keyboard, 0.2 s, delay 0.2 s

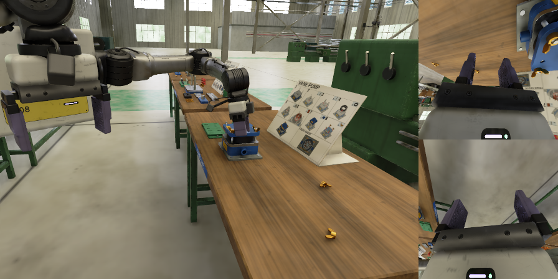R -203 125 350, 0 100 0, -72 0 -70, 94. L 123 288 848, 19 97 -13, 32 6 95, 47. Camera 1256, 1 36 93, 100 -2 0

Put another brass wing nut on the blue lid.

L> d24 s46 k3 e2 l6 z7
